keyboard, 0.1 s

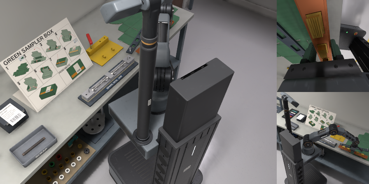R 134 1122 1376, 0 100 -1, 82 -1 -57, 44. Base. Camera 1168, 2 77 63, 100 -2 0

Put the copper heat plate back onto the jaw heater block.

> r1 x10
